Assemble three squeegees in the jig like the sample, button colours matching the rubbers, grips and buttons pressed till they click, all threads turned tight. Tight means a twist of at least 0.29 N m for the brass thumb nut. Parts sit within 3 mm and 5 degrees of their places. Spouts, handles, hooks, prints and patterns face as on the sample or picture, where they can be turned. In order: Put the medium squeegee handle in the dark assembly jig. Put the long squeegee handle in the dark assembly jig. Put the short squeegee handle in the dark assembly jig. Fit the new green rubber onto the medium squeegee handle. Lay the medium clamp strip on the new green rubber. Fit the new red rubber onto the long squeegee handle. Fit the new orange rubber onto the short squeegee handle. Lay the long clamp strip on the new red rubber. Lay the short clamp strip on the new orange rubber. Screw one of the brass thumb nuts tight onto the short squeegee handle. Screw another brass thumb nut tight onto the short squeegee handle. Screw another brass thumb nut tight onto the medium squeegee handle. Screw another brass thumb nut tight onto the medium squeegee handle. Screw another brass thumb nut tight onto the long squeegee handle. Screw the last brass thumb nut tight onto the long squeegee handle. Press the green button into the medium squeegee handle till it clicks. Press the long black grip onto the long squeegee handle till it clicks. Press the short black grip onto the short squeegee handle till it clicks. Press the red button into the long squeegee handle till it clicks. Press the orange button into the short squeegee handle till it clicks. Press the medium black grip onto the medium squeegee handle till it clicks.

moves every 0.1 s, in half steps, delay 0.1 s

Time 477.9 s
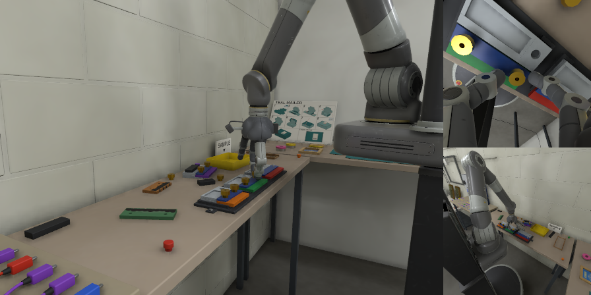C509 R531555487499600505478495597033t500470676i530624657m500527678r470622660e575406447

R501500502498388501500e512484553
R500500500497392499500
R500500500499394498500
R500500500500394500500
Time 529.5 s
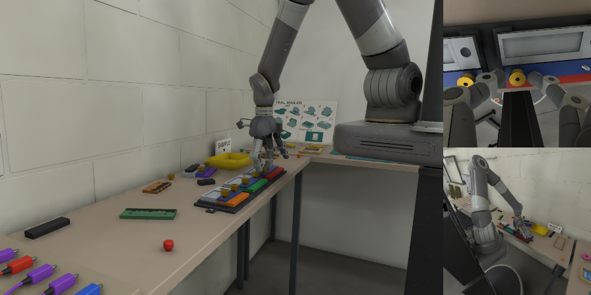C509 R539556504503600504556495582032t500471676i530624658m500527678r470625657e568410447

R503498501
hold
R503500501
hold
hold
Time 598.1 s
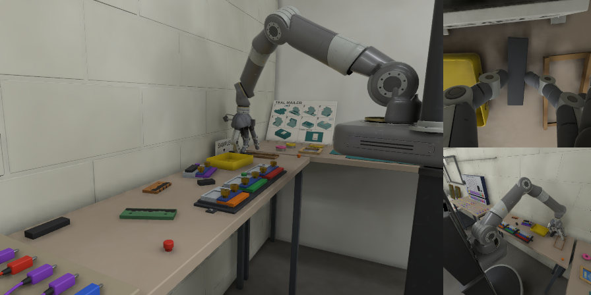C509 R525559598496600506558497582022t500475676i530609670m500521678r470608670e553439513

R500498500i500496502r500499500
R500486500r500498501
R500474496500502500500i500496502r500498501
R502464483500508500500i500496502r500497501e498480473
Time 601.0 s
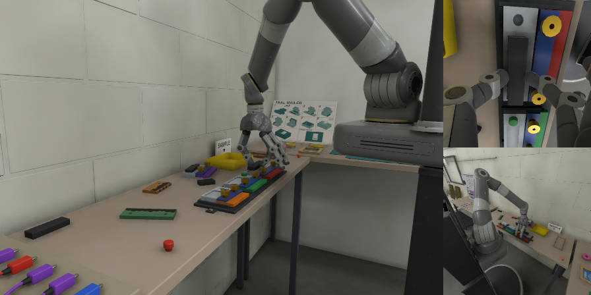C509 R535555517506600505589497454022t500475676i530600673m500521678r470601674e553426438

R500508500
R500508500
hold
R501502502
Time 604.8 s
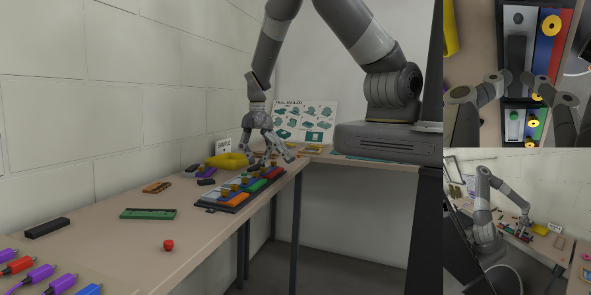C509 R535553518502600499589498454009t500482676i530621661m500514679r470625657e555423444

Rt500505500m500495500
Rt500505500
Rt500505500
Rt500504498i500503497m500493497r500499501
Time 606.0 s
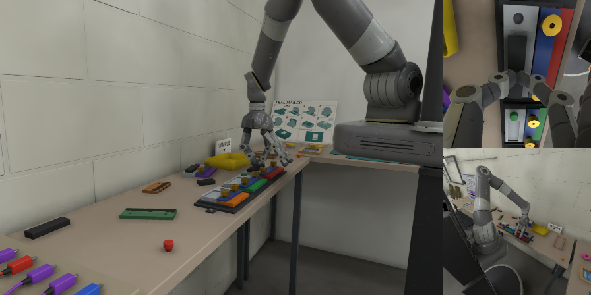C509 R535553518502600499589498454000t500488676i530612667m500507678r470612667e554423444

R500518500m500494498
R500524500t500504498i500506495m500491497r500502498
R503530501t500505498i500507495r500504497
R503538501i500507494r500505497
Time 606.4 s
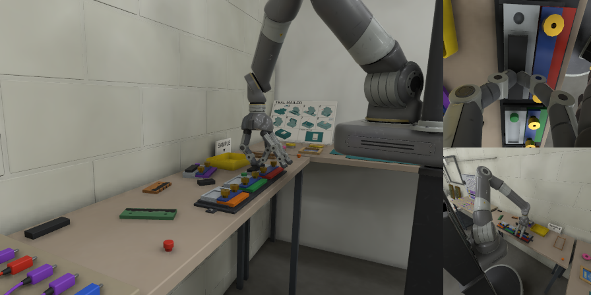C509 R535554518502600500589498454000t500488675i530612667m500508678r470611668e554423444

R501542502i500507495m500490498r500504497
hold
Rm500490498r500503497
hold
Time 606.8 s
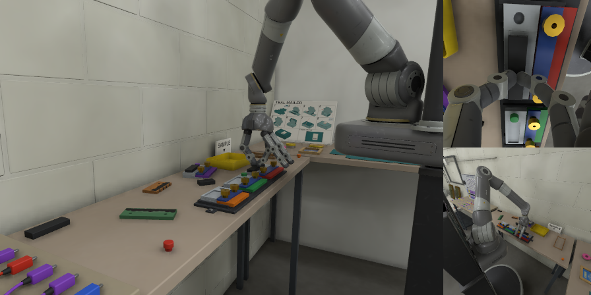C509 R535555518501600500589499454000t500488675i530617664m500508677r470616665e553423445

hold
R503526501t500502500m500494499r500507494
R500512500499498498500t500488502i500502498m500511502r500508494
R496492498499486498500t500473502i500504496m500529502
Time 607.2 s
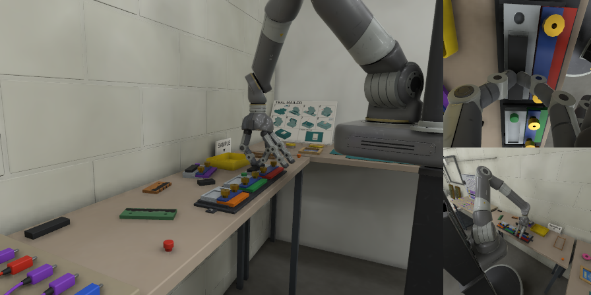C509 R535555518501600500589499454000t500487675i530620661m500507677r470615665e554423444

R489474493500468500500t500475501i500505496m500536502r500508493
R480470486502444499500t500476500m500529500r500505496
R472480479503424501500m500514499r500505496
R466492478501416502500r500505496
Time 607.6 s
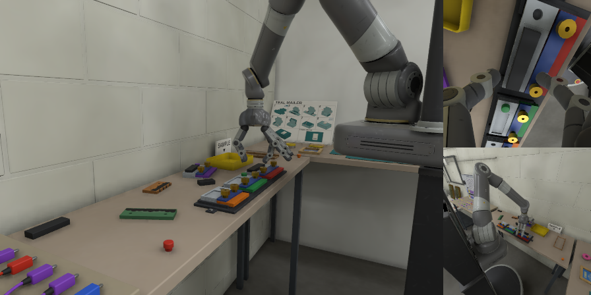C509 R532550516501600500597499477053t500463676i530625657m500539678r470620661e558419445

R466498478500412500500m500501500
R466500478502412499500
R466500478503412501500
R466500478503412501500
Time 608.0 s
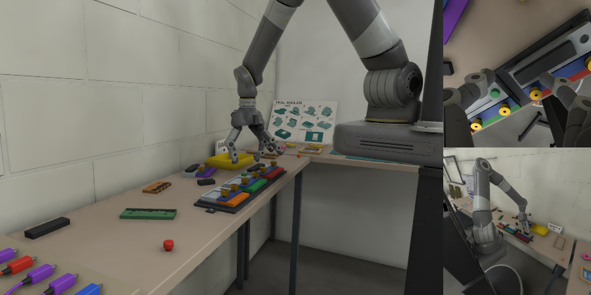C509 R524549511501600502586498551066t500455676i530625657m500544678r470625657e564413449

R468500477504412500500
R468500477503410498500
R466500478503412498500
R465502479503412498500
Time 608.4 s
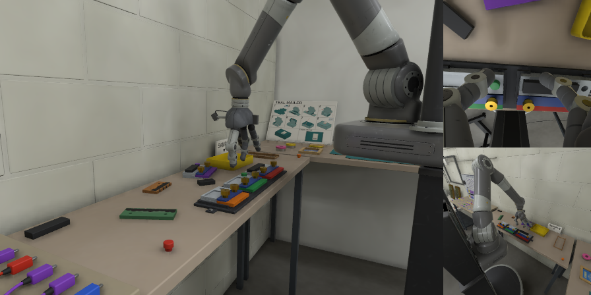C509 R516549506499600505534496594066t500454676i530625657m500544678r470625657e567410454

R468502477503412498500
R468500477505412497500
R468500477504412495500
R466500478504412495500
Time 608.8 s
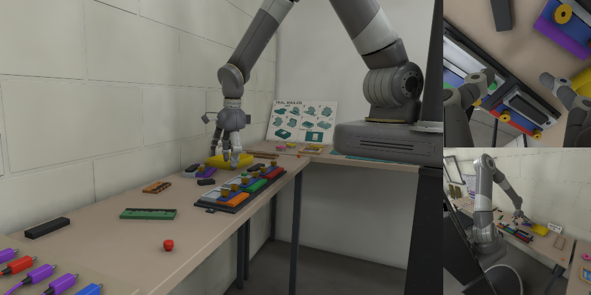C509 R509550501497600507466492594066t500454676i530625657m500544678r470625657e567409458

R467500479504412495500e496502509
R466500478506412494500e495504507
R468500477506412494500e495504512
R466500478506412494500
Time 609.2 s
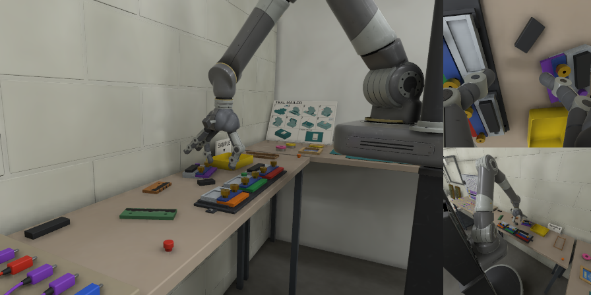C509 R501550495496599509414492550066t500454676i530625657m500544678r470625657e566409460

R468500477508412493500
R466504478508414493500
R470508480506420494500
R478518485506436494500
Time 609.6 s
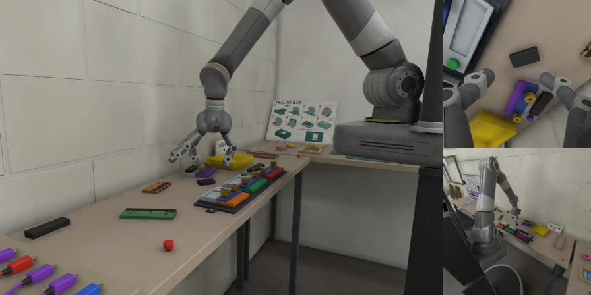C509 R494550491494599512401496485066t500454676i530625657m500544678r470625657e564410463

R484528488504456495500
R491530492502478499500
R497528499500494500500
R501516502
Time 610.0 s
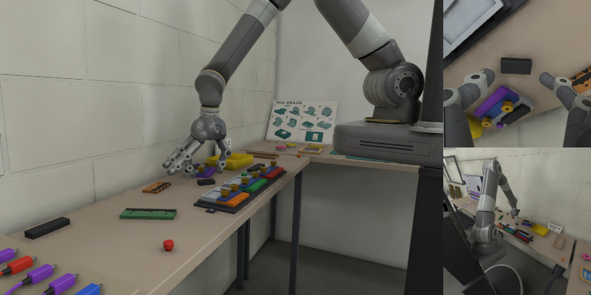C509 R491555488494599513409500458066t500454676i530625657m500544678r470625657e560414465

hold
hold
hold
R503512501
R503522501
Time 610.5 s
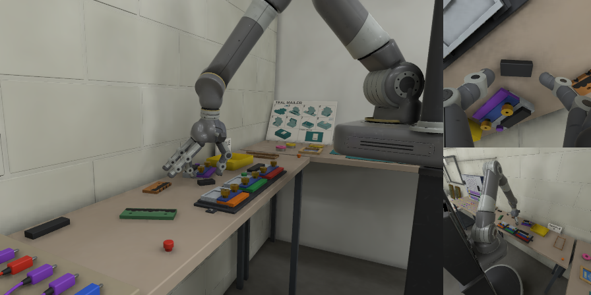C509 R491557489494599512409500458066t500454676i530625657m500544678r470625657e559415465

R501526502
R500524500
R500516500
hold
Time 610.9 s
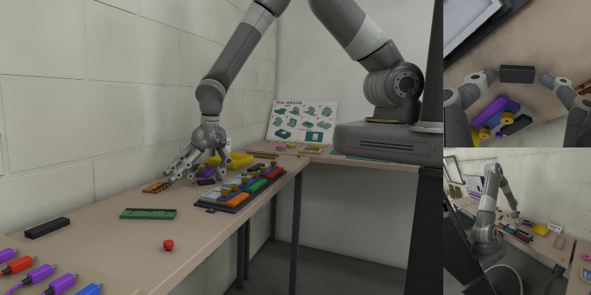C509 R491562489494599512409500458066t500454676i530625657m500544678r470625657e556417466

hold
Rt500504500m500496500
Rt500512500m500488500
Rm500488500
Rt500504499i500499501m500496499r500498502
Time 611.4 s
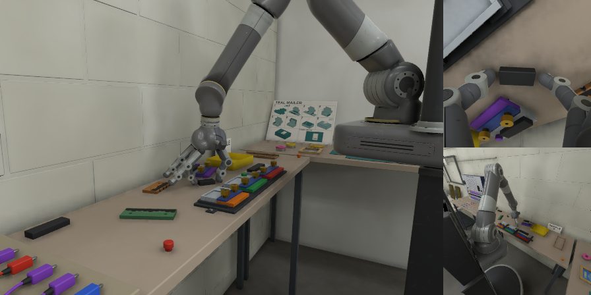C509 R491563489494599512409500458060t500457676i530625657m500540678r470625657e556418466

Rt500505498i500495504m500494498r500493506
Ri500492507
Rt500506499i500493506m500492499r500493506
Ri500492506r500492506
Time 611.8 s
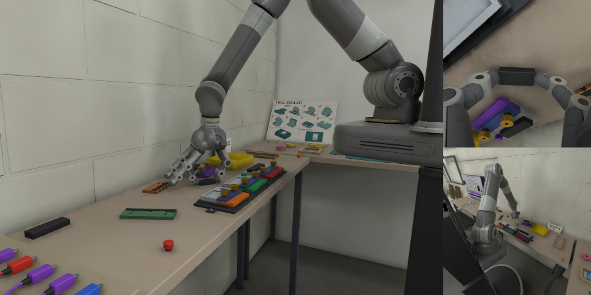C509 R491563489494599512409500458051t500462675i530621661m500536677r470620661e556418466

Ri500493505r500492506
R500494500i500495504
R500488500i500494504r500495503
R500482500
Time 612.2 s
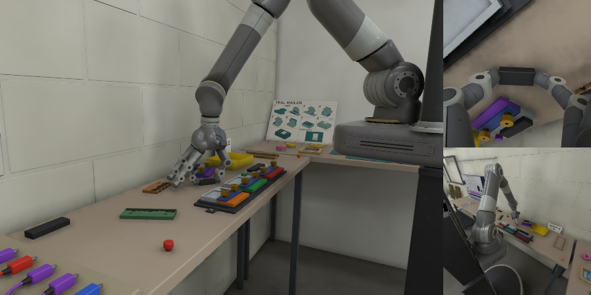C509 R491563489494599512409500458050t500462676i530612667m500535678r470611668e556417466

R502480499i500498501r500496502
R500488500i500498501r500495503
R500496500i500497501r500495503
hold
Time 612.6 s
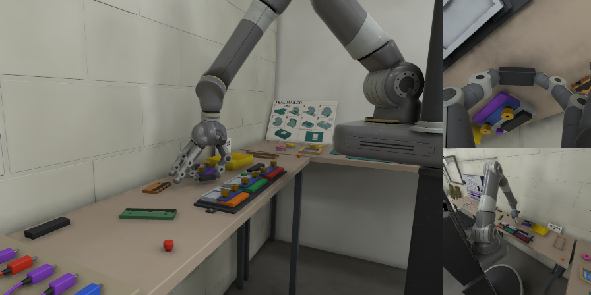C509 R491559489494599512409499458050t500462676i530608670m500535678r470606671e558416466

Ri500496502r500497501
R500496500i500495502
R500486500i500496502r500498501
R500474500500502500500
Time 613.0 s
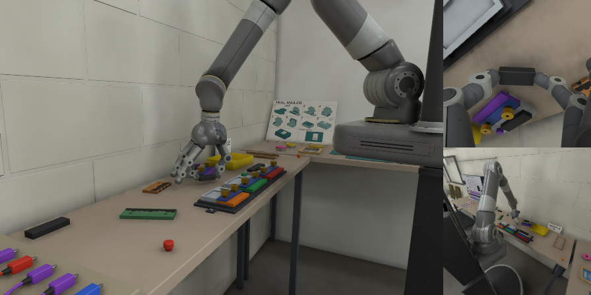C509 R491559489494599512409500458050t500462676i530602672m500535678r470601673e558415466

R502462492498514501500
R502458483497530502500
R504470470494552501500
R507484459491570501500
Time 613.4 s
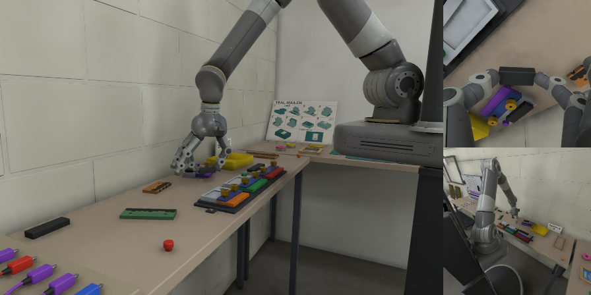C509 R491551487494599512405498468050t500462676i530600673m500535678r470600674e563412464

R507494452493580500500e500504456
R507498452493582500500e497506451
R506500450493582500500
R507500452495584499500
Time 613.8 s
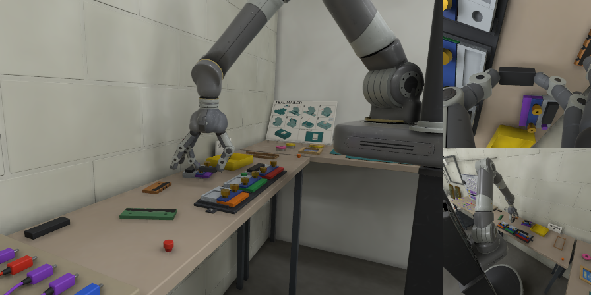C509 R493549477499600508404497527050t500462676i530600673m500535678r470600674e563412455

R509500451496584498500
R509500451498582497500
R507500452497582495500
R507500452497584495500
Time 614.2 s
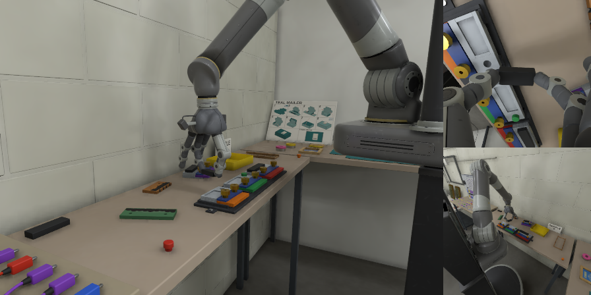C509 R495549466504600503439500579050t500462676i530600673m500535678r470600674e563414446

R507500452500584493500
R509500451502582492500
R505502453502578492500
R507504459502572492500e502522455
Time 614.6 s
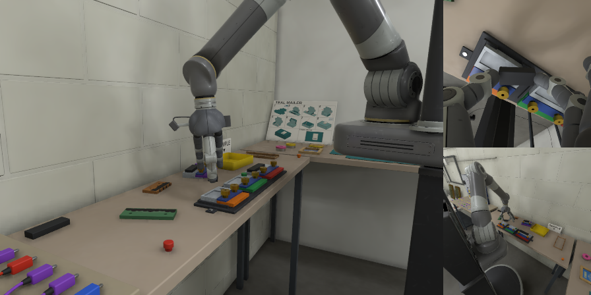C509 R496549455510599498500502600050t500462676i530600673m500535678r470600674e563418436

R505510469501556495500
R503516477502538496500
R501520490501520497500
R501522497
